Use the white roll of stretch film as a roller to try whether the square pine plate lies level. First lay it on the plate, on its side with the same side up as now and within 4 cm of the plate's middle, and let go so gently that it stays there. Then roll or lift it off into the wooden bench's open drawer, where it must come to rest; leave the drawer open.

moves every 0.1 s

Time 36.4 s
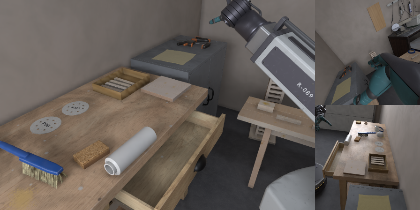C531 R566547488465540585593500538093t515490622i521603619m504605623r487605619l472601598e572542417

R501500501
R495503500500498498500t500504500i500497501m500496500r500496500l500498501
R485507497500496496500t500504501i500498501m500499500r500495500l500497502
R474512493500493493500t500516502i500493502m500496501
R465516490500490490500t500501500i500498501m500498500r500499500l500499500
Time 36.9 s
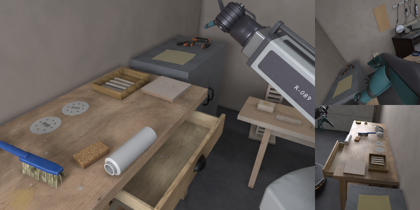C531 R558550486462543582589493545085t515500624i521599621m504602623r488600620l472599600e568545415

R461518488500488488500t500504500i500498501m500498500
R460519487500487487500t501513500i500493502m500495500
R460520486500487487500t500496499i500501500m500501500
R460520485500487487500m500500499
R462520484500487487500m500501500
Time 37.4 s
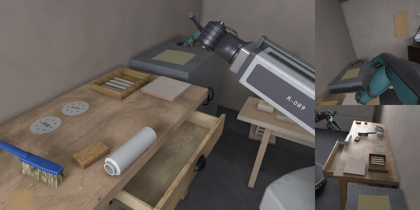C531 R535561477457552573572472563087t515497623i521599621m504600623r488601620l472599600e557554407

R464519483500487487500t500496499
R466520483500487487500
R466520482500487487500
R468519481500487487500
R469519480500487487500
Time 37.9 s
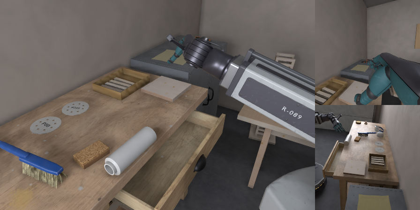C531 R516572466455563564547456577090t515495622i521599620m504600623r488601620l472599600e549562400

R470520479500487487500
R471520479500487487500
R473519478500487487500
R475519477499487487500
R476520476499487487500
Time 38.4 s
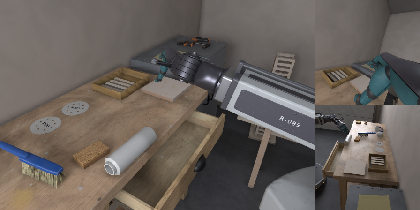C531 R501583453459574554516448584090t515495622i521599620m504600623r488601620l472599600e542568393

R477519476500487487500
R478519475500487487500
R479520474499487487500
R481520473499487487500
R482519472500487487500
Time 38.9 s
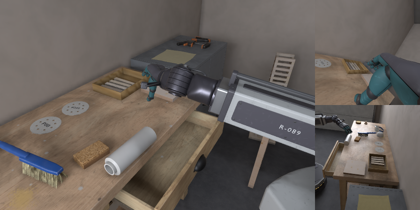C531 R489594438467583545483447583090t515495622i521599620m504600623r488601620l472599600e537572385

R484519471500487487500
R485520470500487487500
R486520470499487487500
R488519469499487487500
R489519468500487487500
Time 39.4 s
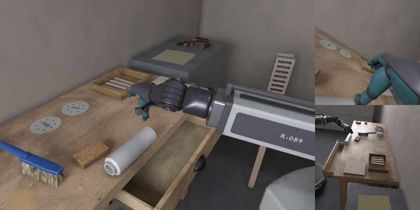C531 R481605421479589540451455575090t515495622i521599620m504600623r488601620l472599600e533576376

R490520467500488487500
R492520467499488487500
R493519466499487487500
R495517469500488489500
R497515473500491490500
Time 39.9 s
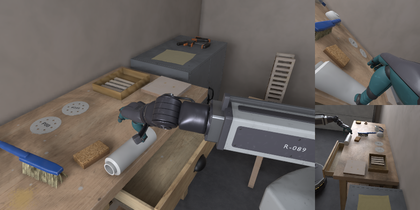C531 R478616403491592537427469561090t515495622i521599620m504600623r488601620l472599600e530580366

R498512478499493492500
R498509483499494494500
R500506490499496496500
hold
R501500500
hold
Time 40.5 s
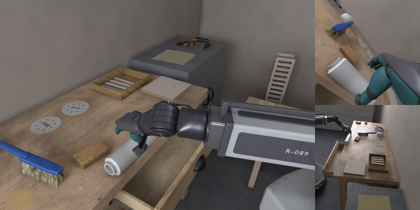C531 R477620396496593536421475556090t515495622i521599620m504600623r488601620l472599600e528581361

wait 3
R501499502
hold
R501499502
hold
hold
R500508504t500502500i500498500r500499500l500499501
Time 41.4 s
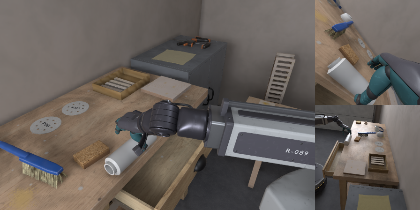C531 R477620396496593536421475556090t515495622i521599620m504600623r488601620l472599600e528581362

R499518508i500499500m500501499r500497500l500497501
R499525511t500508501i500497501m500499500
R499527512500499500500t500501500i500495502r500500499l500501500
R500524511t500503500m500496500r500498500l500499501
R500518508t500502500i500498501m500496500r500495500l500497502
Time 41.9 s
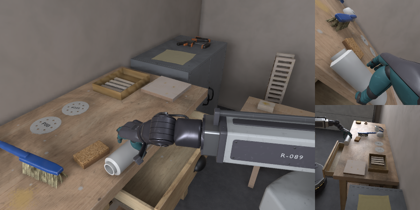C531 R476633401496593536420475555080t515500622i521593622m504597623r488597619l472596601e528591366

R500514506i500499500m500496500l500498501
R500511506t500503500i500498500m500499500l500498501
R501506504t500510500i500494501m500498500
Rt500500499i500501500m500498500
Rt500497500i500502500
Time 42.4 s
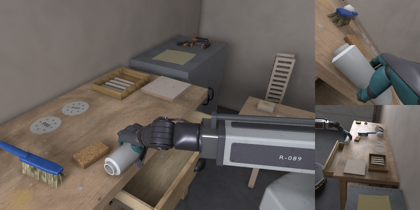C531 R476637403496593536420475555072t515505622i521591622m504594623r488593619l472593603e527595367

Rt500496500i500495501r500498500l501499501
Rt500498500i500496501m500496500r500495500l501496502
Ri500495501m500495500r500495500
Ri500501500m500495500r500495500l500496502
Rm500495500r500495500l500496501
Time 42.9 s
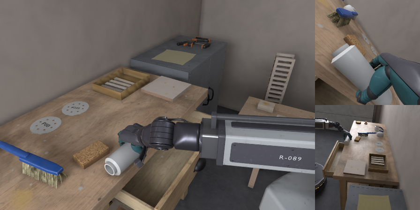C531 R476637403496593536420475555071t515502622i521588623m504588623r488587619l472588604e527594367

Rm500495500r500495500l500496501
Rm500495500r500495500
Rt500503500i500499500m500499500r500498500
Rt500513500i500494501m500498500r500499500l500498501
Rt501523498i499488501m500495499
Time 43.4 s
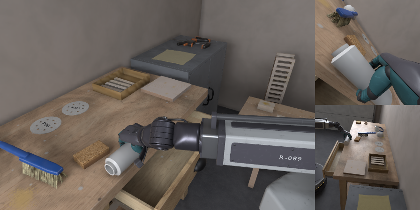C531 R476637403496593536420475555064t515506622i521586623m504585623r488583619l472584606e527594367

Rt502530496i499485501m500492499r500495500
Rt501528496i499485500m500491498
Rt501531494i500482499m500487498l500498501
Rr500495500l500497501
Ri500484499
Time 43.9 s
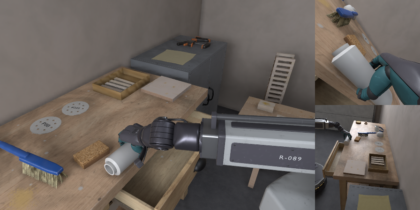C531 R476637403496593536420475555061t516508623i521584623m504584623r487582620l472581607e527594367

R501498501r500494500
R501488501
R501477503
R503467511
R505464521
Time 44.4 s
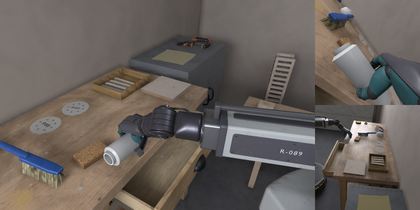C531 R477626406496593536420475555061t517508623i521584623m504584623r487582620l472580607e528588368

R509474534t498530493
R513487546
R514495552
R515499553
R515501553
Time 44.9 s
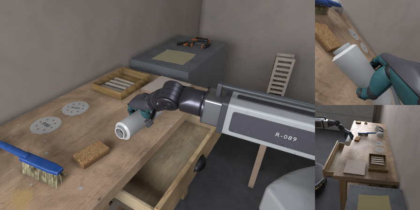C531 R484621430496593536420476555061t517508623i521585623m504584623r487582620l472580607e532582387

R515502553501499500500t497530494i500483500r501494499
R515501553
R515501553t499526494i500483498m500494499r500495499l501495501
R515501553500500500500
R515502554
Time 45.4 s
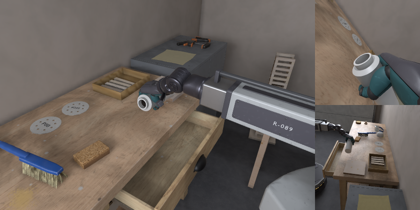C531 R491623459496593535419476554042t515517621i521575622m504572622r487577619l472582606e537583411

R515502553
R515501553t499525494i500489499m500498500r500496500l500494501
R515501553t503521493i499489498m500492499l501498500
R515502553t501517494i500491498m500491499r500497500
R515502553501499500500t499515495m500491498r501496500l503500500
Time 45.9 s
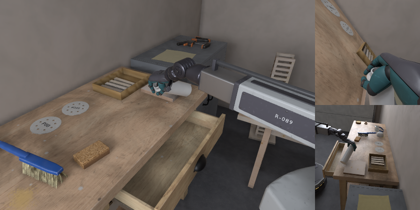C531 R499624487496593536419476554010t520537617i521558620m504567622r487575619l470581606e542584436

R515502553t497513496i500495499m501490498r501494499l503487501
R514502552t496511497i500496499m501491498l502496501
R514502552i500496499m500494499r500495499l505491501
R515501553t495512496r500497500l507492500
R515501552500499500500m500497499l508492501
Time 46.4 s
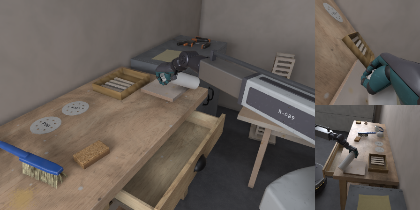C531 R507625515496593536419476553002t521539617i521552619m504560621r488570619l467574607e547585462

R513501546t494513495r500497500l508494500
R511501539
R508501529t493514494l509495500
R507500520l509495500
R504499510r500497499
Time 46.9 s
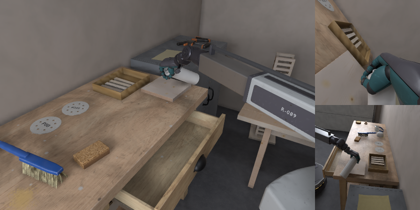C531 R511626532495593535418476553002t521539617i521552619m505560621r487570619l468575607e550586480

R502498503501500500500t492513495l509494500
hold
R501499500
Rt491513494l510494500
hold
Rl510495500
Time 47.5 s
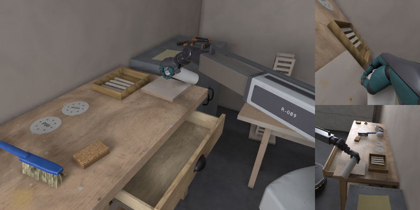C531 R511626532495593536418476552003t521538618i521552619m505560621r487569618l469576607e550586480

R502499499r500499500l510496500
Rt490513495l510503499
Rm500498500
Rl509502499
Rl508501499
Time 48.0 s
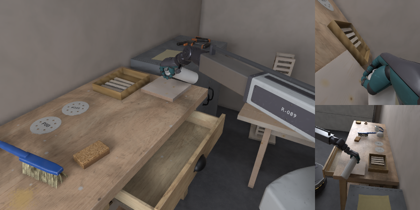C531 R511626532495593536418476552004t519537618i521552619m505560622r487570619l470583606e551586480

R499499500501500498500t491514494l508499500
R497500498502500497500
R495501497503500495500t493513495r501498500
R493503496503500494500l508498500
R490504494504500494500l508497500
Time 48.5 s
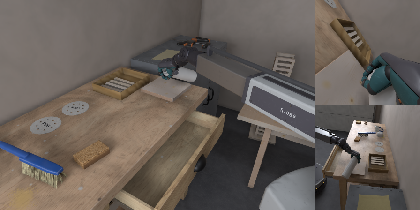C531 R509627531501592539417479552004t518537618i521552619m505561622r488571619l470585605e547586478

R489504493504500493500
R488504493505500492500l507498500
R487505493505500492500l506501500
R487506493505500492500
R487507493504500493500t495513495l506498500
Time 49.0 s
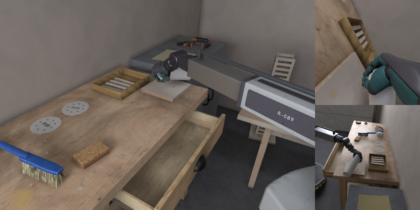C531 R502630527512588546415486550004t517538618i521552619m505561622r488572619l471587605e536588472

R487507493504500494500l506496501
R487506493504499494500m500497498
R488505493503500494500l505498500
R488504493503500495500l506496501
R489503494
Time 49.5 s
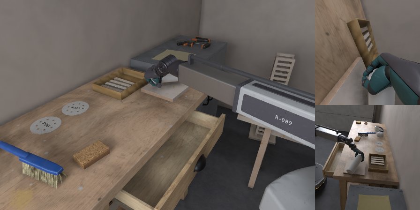C531 R495633523521583551414491550003t517538618i521552619m505560621r488572619l470586605e527592467

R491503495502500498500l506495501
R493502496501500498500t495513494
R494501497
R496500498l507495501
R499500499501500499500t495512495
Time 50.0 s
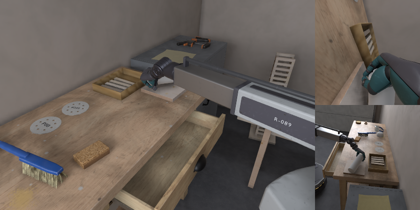C531 R491635521523582552413492549003t518538618i521552619m505560621r488571619l470585605e522593465

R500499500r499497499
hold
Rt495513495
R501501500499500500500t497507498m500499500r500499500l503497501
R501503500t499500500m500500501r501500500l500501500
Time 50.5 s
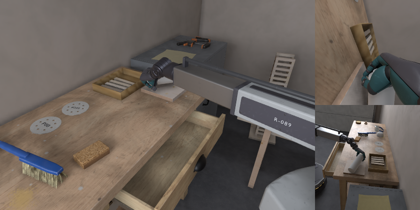C531 R491635521523582552413493549003t518538618i521552619m505560621r488571618l469584606e522593465

R501503501500500500500t500499500i500501500m500501500r501501500
R501502501r500501500l501501500
R501500500t499500499i500502500m500501499r500501500l500501500
R501499500i500502501m500501500r500502500l501501500
Rt499496500i500506501m500506500r500506500l501504499
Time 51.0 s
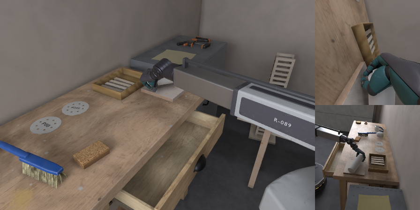C531 R491636521523582552413493549008t519535618i521554619m505562621r488573619l468587605e522594465

Rt497487502i500516503m500514501r500510501l502506497
Rt496479503i500522503m499517501r499511501l502508497
Rt496476502i500522503m499514501r499511500l504509496
Rt496475500i500519501m499517500r500511500l502508496
Rt497477498i500513500m500515500r500510500l501506497
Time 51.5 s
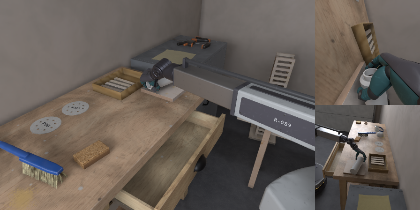C531 R491636521523582552413493549062t515506621i521582623m504585623r487589619l472598600e522594465

Rt499486499i500513499m500512500r500510500
Rt501496501i500512498m500508500r500511500
Rt502503501m500504500r500507500
Rt501504501i500503499
Rt501500500i500502499m500502500r500501500
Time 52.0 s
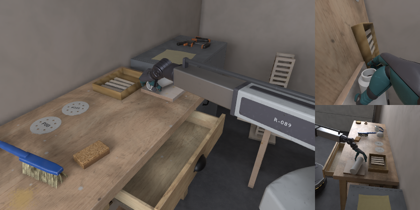C531 R491636521523582552413493549087t515496621i521597621m504598623r487603620l471601599e522594465

hold
Rt500499500r500499500
Ri500501500r500498500
Rr500498500
hold
hold
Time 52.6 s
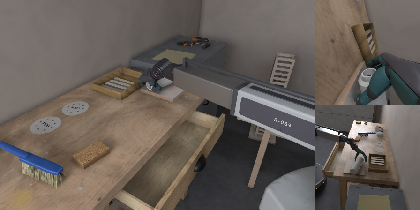C531 R491636521523582552413493549089t515495622i521599620m504600623r488601620l471601599e522594465

R502491499
R504481498500500501500
R505472498498501504500
R506468500496502507500
R512473504494504511500
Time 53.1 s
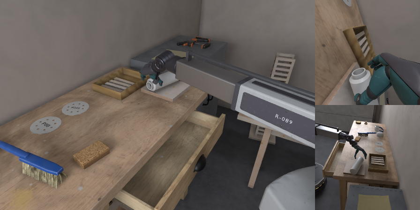C531 R493625520519585550415489551089t515495622i521599620m504600623r488601620l471601599e525585465

R519481508492505514500
R524489510491505516500
R526495511491505516500l500499501
R526498511492505516500
R525499510492505516500l500498501
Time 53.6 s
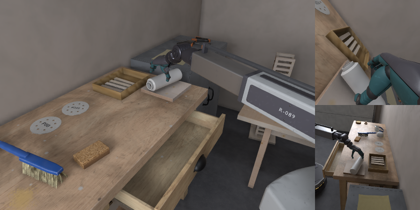C531 R504620524498594535425475561089t515495622i521599620m504600623r488601620l471600599e542581471

R525500510492505515500
R524501510492505514500l500499501
R519506508494504511500
R512510505496502507500
R506508503498501503500
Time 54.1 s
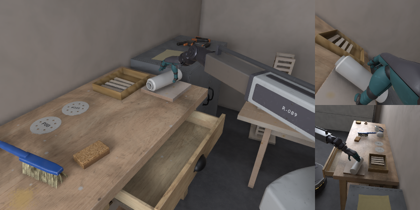C531 R513622528479595525436467570089t515495622i521599620m504600623r488601620l471599600e556585476

hold
hold
hold
R501503500
R501507499
R501508500
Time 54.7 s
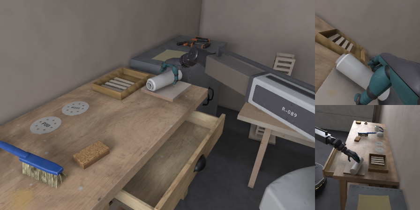C531 R514624528478595524436467570089t515495622i521599620m504600623r488601620l471599600e556587477

R501506500
R503503499
R504501497
R506499495
R509498492
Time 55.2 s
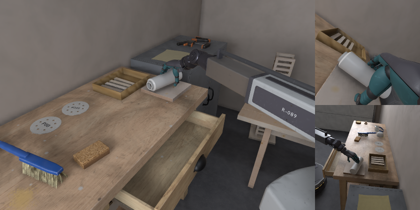C531 R515626526478594525436467570090t515495622i521600620m504601622r488601620l471599600e558588475

R511499490
R512499489
R512499489m500499501
R511500490m500499501
R508501492
